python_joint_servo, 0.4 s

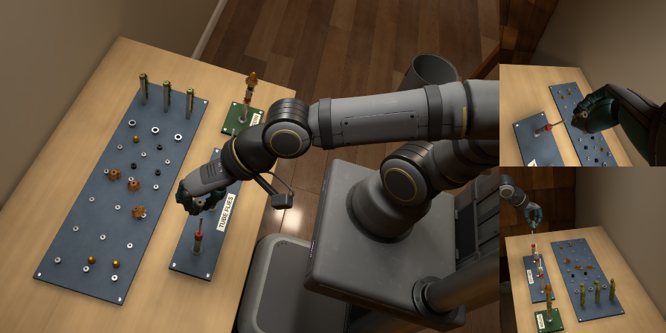R joints 37 -19 55 127 35 30 -28, 405 177 186, 1 -1 -100, 91 43 0, 4, tips 12 30 105, 20 47 105, 5 48 105. Torso joints 508. Base. Camera 345 479 802, 0 -55 -84, -95 -25 16
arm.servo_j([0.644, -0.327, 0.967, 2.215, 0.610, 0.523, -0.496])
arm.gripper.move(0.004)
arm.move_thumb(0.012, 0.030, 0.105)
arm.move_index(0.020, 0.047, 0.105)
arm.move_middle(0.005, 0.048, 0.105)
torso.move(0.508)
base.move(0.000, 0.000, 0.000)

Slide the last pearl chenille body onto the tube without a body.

arm.servo_j([0.624, -0.345, 0.966, 2.231, 0.623, 0.524, -0.487])
arm.gripper.move(0.000)
arm.move_thumb(0.013, 0.037, 0.103)
arm.move_index(0.019, 0.043, 0.104)
arm.move_middle(0.005, 0.044, 0.104)
base.move(0.000, 0.000, -0.001)
